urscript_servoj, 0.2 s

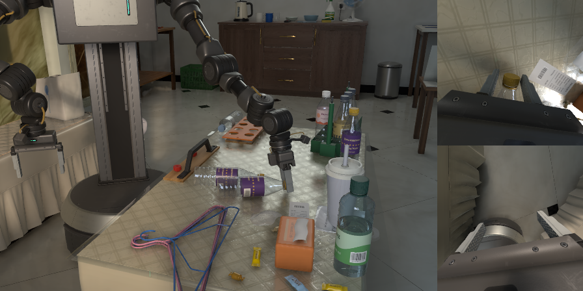R joints 60 31 -88 88 -74 -25 143, 474 -231 100, 0 0 -100, 0 -100 0, 110. L joints 38 15 16 32 3 -59 56, 621 509 27, 20 13 -97, 97 -17 18, 46. Torso joints 595. Base. Camera 1704 27 584, -92 22 -34, 24 97 -1
servoj([1.0389, 0.5412, -1.5322, 1.5318, -1.2958, -0.4389, 2.4905]) # right
rq_move(0) # right
servoj([0.6667, 0.2649, 0.2856, 0.5506, 0.0492, -1.0230, 0.9860]) # left
rq_move(148) # left
set_torso([0.595])
set_base([0.000, 0.000, 0.0000])

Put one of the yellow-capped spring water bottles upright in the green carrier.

servoj([0.6709, 0.2653, 0.2807, 0.5426, 0.0520, -1.0195, 0.9865]) # left
rq_move(192) # left
set_base([0.000, 0.000, -0.0001])
